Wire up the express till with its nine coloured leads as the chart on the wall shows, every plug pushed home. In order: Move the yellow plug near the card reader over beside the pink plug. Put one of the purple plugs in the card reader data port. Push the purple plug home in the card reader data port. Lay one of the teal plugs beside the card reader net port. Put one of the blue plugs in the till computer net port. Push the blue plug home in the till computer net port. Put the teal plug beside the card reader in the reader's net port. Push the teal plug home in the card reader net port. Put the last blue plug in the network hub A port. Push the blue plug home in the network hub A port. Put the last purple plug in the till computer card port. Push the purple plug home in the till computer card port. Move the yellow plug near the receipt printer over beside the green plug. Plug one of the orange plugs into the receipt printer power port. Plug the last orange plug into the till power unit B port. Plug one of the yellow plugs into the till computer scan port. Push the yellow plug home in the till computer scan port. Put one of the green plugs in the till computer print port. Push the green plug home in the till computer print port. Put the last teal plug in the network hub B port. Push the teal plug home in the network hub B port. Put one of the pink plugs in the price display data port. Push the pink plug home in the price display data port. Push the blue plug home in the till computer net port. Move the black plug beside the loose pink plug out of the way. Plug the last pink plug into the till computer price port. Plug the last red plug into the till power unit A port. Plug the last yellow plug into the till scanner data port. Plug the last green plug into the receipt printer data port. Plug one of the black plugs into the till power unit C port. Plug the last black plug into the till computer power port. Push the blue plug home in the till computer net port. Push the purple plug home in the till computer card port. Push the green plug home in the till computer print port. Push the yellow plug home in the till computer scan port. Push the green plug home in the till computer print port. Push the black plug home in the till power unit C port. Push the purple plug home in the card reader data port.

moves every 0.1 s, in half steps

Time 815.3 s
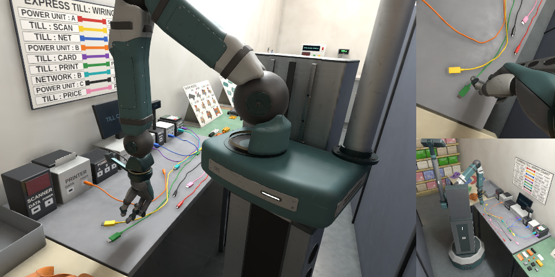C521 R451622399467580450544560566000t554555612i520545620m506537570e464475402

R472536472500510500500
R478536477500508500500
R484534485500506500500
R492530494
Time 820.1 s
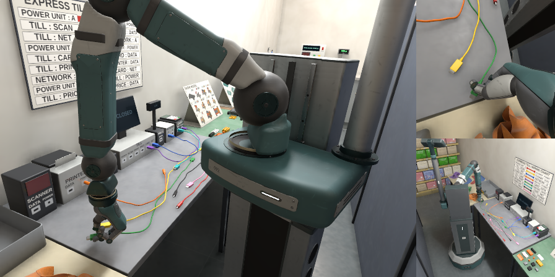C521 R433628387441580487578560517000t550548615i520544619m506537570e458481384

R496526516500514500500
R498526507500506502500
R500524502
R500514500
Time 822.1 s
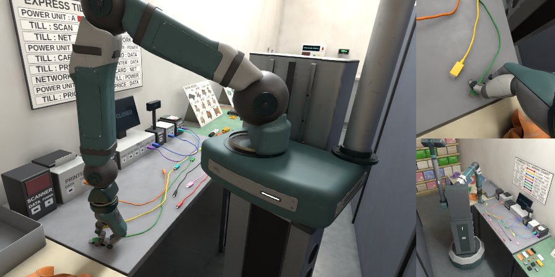C521 R432633388440580490579560514000t554546615i521546620m506537570e454487386

R500482500t501508497i500499500
R500462502
R507454511
R512452522
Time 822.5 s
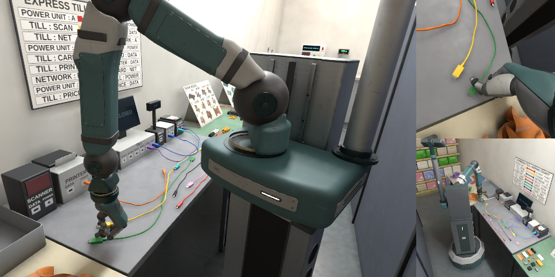C521 R433625390440580490578561514000t554554612i520545619m506537570e458481387

R513444536
R517436545
R519442543
R514456532
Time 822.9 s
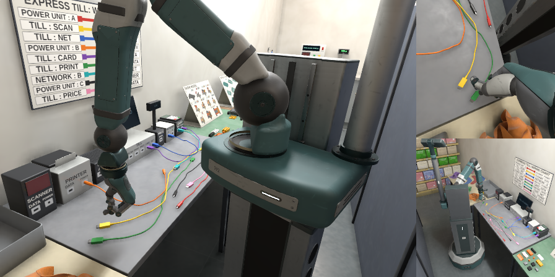C521 R437613398440580490578561514000t554555612i520545619m506537570e467469393

R506478517
hold
R500500500
hold
R501498498500498500500t495488505i500514503m501507504
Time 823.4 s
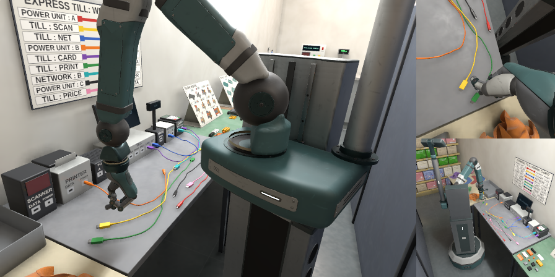C521 R437611400440580490578560514000t554555612i520545619m506537570e469467394

R504492491500482500500t482475505i497529493
R506486484500464502500t468466498i495531488
R512478472501444504500t467470491i496520487
R514470466501426506500t477482490i498504493
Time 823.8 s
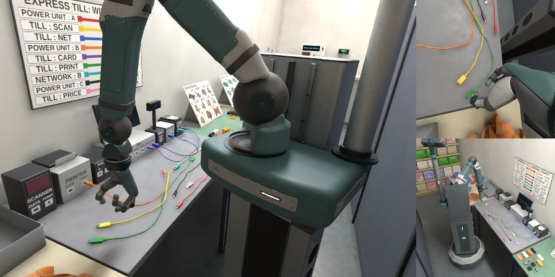C521 R439608396444579475572561533019t526525613i517574610m507543574e472464392

R514468464504416507500t490500493i500493498
R512472466504412509500i501490500
R509476469506412509500t501510499i501495500
R505476472508412508500t501504500i501496500
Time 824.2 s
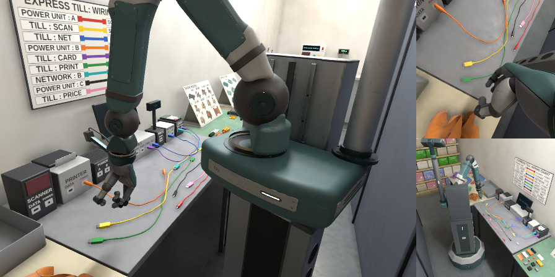C521 R442602387464578448534563570016t517524606i517567608m507543574e478459390

R505478472510412506500i500498500
R505478472510412506500
R505478470510412508500t500502500
R504478468512412507500t500500499i501498499
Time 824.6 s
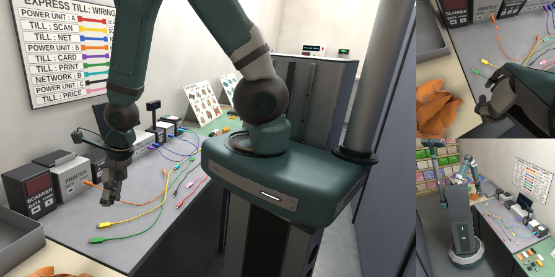C521 R444598382494580441487558580013t517527607i517565608m507543574e483455388

R506478466512412507500t500505498i501494498m500500498
R506478466513412509500t500501499i500498499m499500500
R505478464515412509500t500501501i499502501
R507478461515412509500t500499501m500500501
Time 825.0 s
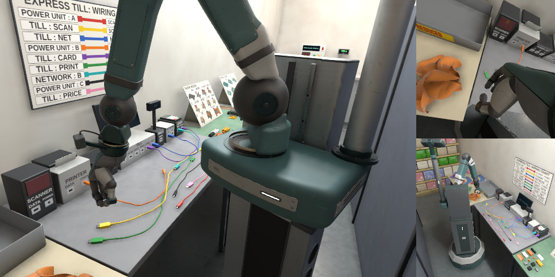C521 R446593376524586455436549559008t517530605i518562607m506543573e488452384

R509478461515414509500
R511478460516414508500
R511478460517414510500
R513478460517414512500
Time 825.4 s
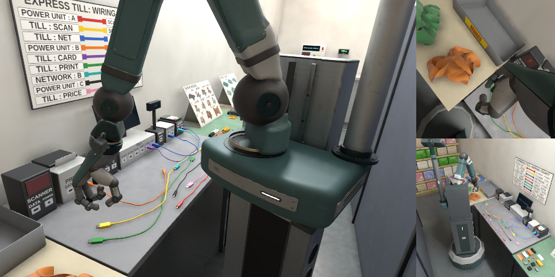C521 R449588369537592492408538505011t517529606i517565608m506543574e494449380

R516478459517416512500
R520476456517418510500
R523472451515422511500
R524468447513426511500
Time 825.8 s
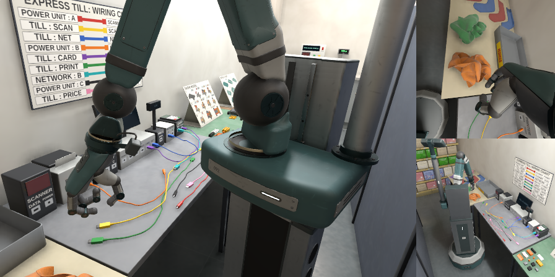C521 R452583361524594524417533454011t517529606i517565608m506543574e502446377

R527464442513430511500
R527464442511436512500
R523470451509448510500
R518478465506462507500
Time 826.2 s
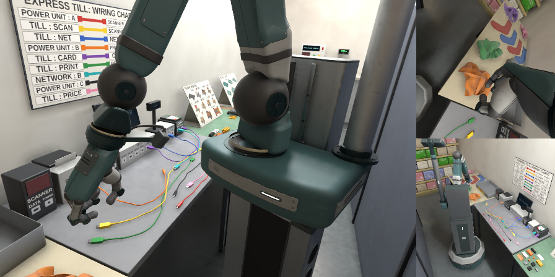C521 R456576351501593538444532423011t517529606i517565608m506543574e512443377

R511490479503480503500
hold
hold
hold
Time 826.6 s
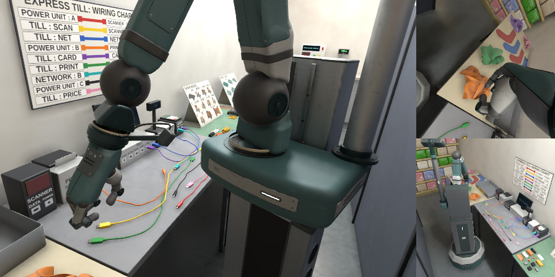C521 R457574349496592539451532419011t517529606i517565608m506543574e514443377

hold
B495500503
B487500509
B477500517
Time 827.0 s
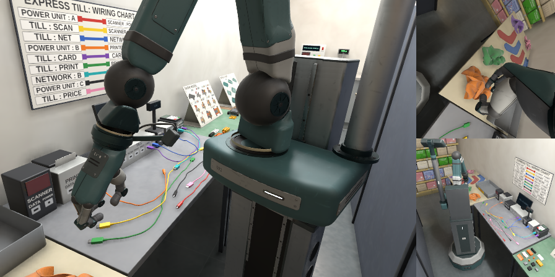C521 R460575349496592539452532418011t517529606i517565608m506543574e516443378

R503496503500500500500 B468499523
R502498501 B459499529
B452499533
B445498538
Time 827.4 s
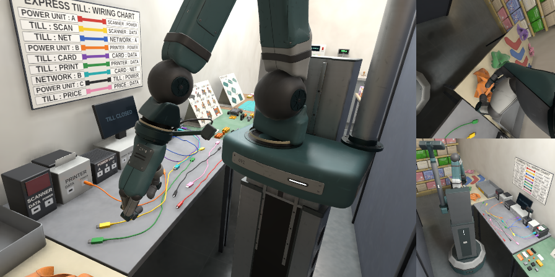C521 R477574356492592539460533414011t517529606i517565608m506543574e528443389

B440498543
B435497544
B432497546
B430497548
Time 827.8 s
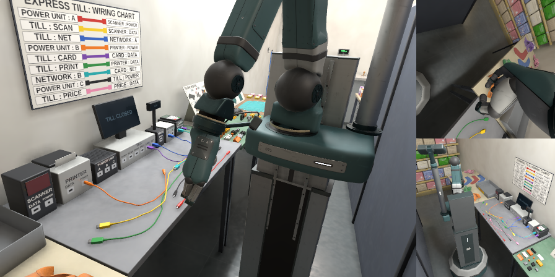C521 R501574370487592537472533410011t517529606i517565608m506543574e547443408

B431497548
R500500498 B432497548
R500500498 B433497546
B437497543
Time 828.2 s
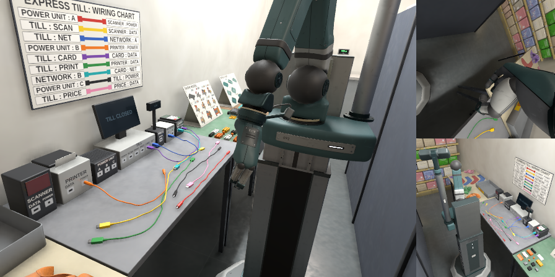C521 R524574387482592535485532407011t517529606i517565608m506543574e564443432

B441497540
B448498535
B455498530
B463499525
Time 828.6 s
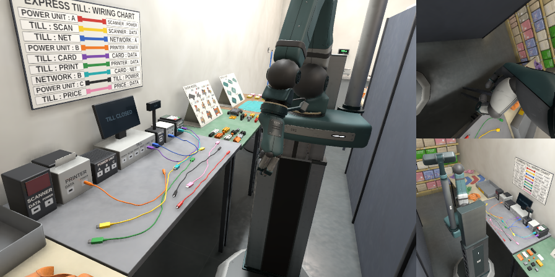C521 R540574402478592533495532405011t517529606i517565608m506543574e575443451

B471499519
B480499513
R498500499 B490499507
B498499498
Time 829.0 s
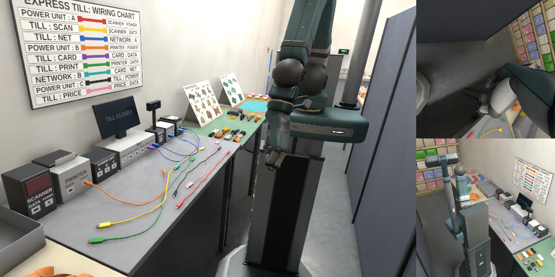C521 R544574408477592532498532405011t517529606i517565608m506543574e579443460

B503499489
B504499478
B505499467
B506499456
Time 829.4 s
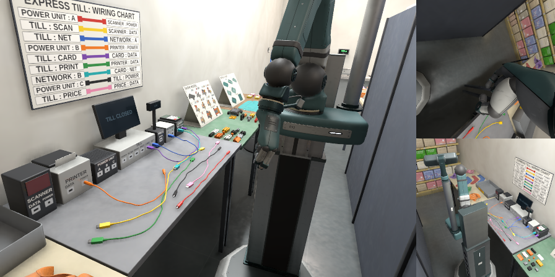C521 R538574409479592533492532406011t517529606i517565608m506543574e577443460

R498502500 B507499446
B508499438
B509499432
B510499427
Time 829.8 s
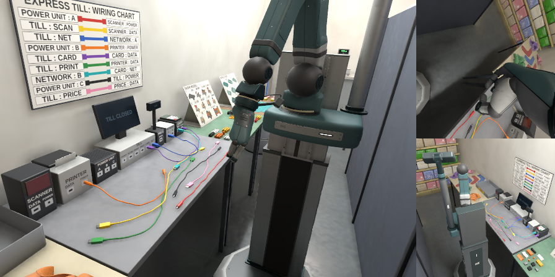C521 R521574418487592537472532410011t517529606i517565608m506543574e570443459

B510499424
B511499423
B510499423
B510499425
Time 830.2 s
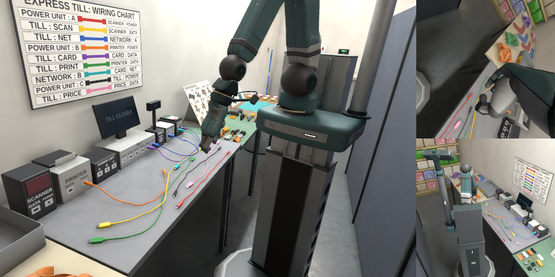C521 R505574432496592539452533419011t517529606i517565608m506543574e562443461

B509499429
B508499435
B507499443
B506499451
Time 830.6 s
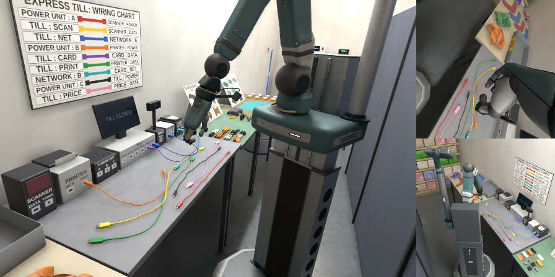C521 R494574446503592539438533429011t517529606i517565608m506543574e556443464

B505499461
B504499472
B502499484
R502498500
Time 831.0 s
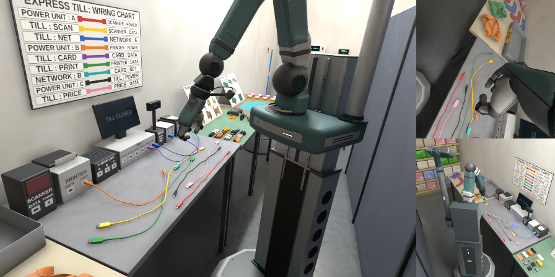C521 R491574452506592539433533433011t517529606i517565608m506543574e553443465

R502498500
hold
hold
R489514513500504502500
